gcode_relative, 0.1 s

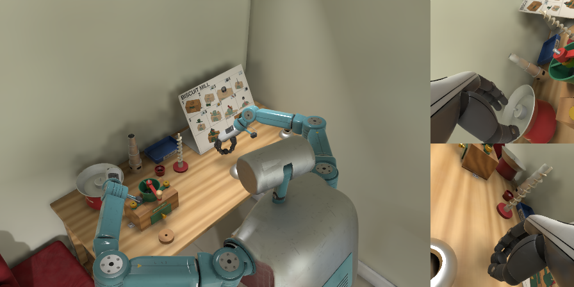R 627 -319 61, 0 0 -100, 63 77 0, 21, tips 15 28 124, 21 63 125, 4 65 125. L 680 239 202, 44 0 -90, -74 57 -36, 40, tips 15 -19 124, 21 -74 125, 4 -74 125. Base. Camera -279 704 1290, 52 -55 -66, -71 -70 2

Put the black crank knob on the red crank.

T1 G91 G1 X0.4 Y2.1 Z1.9 A0.0 B0.0 C0.0 S6.0
T2 G91 G1 X0.0 Y0.0 Z0.0 A0.0 B0.0 C0.0 S39.8
